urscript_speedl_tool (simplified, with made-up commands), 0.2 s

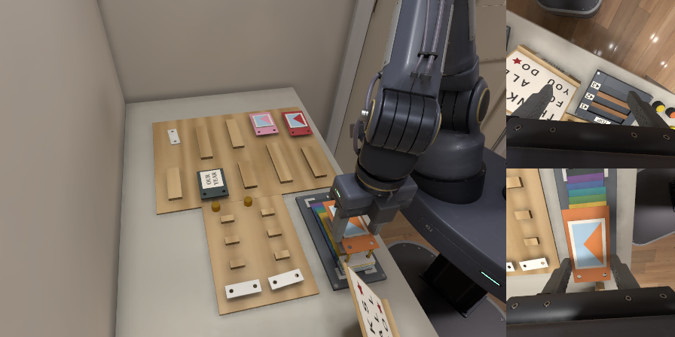R 186 471 337, 0 100 0, 97 0 23, 57. L 307 355 60, 0 100 0, 56 0 -83, 110. Base. Camera 551, 2 70 71, 100 -3 0

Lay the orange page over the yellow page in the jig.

right: speedl(in_tool([-0.015, 0.006, 0.015, 0.00, 0.00, 0.00]), a=5)
right: rq_move(134)
left: speedl(in_tool([0.000, 0.000, 0.000, 0.00, 0.00, 0.00]), a=5)
left: rq_move(0)
set_base([0.000, 0.000, 0.00])
